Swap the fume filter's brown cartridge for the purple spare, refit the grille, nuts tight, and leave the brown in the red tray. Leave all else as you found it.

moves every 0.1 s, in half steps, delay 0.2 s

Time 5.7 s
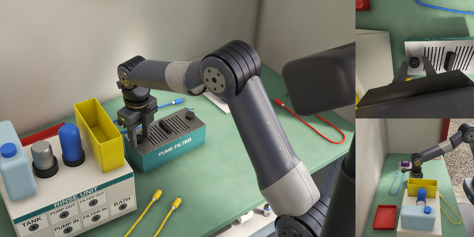C541 R471733501500600500563500578041e525635448

hold
R502498500
hold
R502498500500486500500
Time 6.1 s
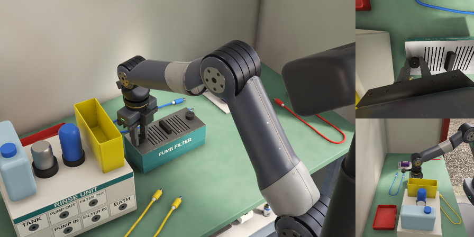C541 R471733501500600500563500578026e525635448

R502498500500460500500
R502498500500432500500
R502498500500414500500
R502498500500404502500
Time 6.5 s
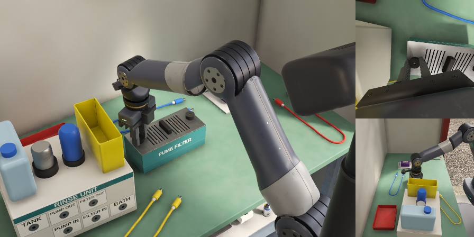C541 R471733501500600500546500589025e525635448

R502498498500400502500
R502498498498400500500
R502498498498402500500
R502498498498402500500
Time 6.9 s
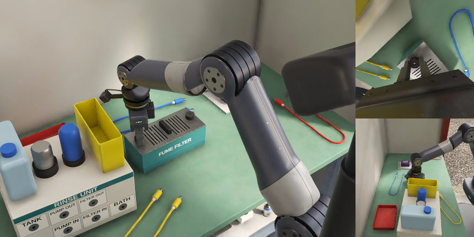C541 R471732501500600500476500597025e525635448

R502498498498400500500
R504498498498402500500
R504498498498402500500
R504498498498400500500
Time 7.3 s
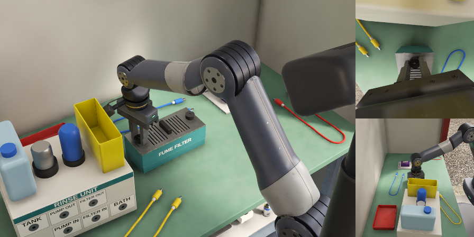C541 R470732501500600501417500555025e525635448

R504498496498402500500
R504498496498400500500
R504498496498400500500
R504498496498424498500
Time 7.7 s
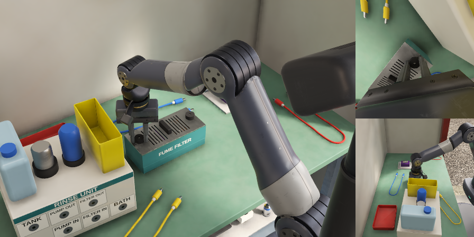C541 R470732501500600501401500484025e525635448

R504498498498464498500
R504498498498490498500
hold
hold
